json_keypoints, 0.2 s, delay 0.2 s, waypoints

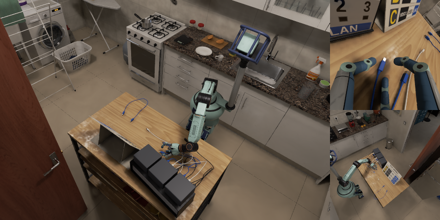R 633 48 39, 30 -74 -61, -90 -42 6, 53, tips 0 -31 147, 27 16 146, -35 21 147. Base. Camera 1481 641 1574, -56 -41 -72, -64 77 6
{"arm": {"points": [596.6, 136.1, 112.1, 665.5, 63.2, 36.8, 599.6, 32.5, 41.6], "thumb": [0.0, -31.0, 146.9], "index": [26.9, 15.6, 146.4], "middle": [-35.5, 20.8, 147.0]}, "base": [0.0, 0.0, 0.000]}

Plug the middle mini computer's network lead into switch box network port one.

{"arm": {"points": [608.8, 145.8, 127.0, 671.1, 73.0, 44.2, 593.4, 49.7, 45.9], "thumb": [0.0, -31.6, 146.4], "index": [26.5, 15.3, 146.4], "middle": [-49.5, 17.4, 147.7]}, "base": [0.1, -0.4, 0.000]}
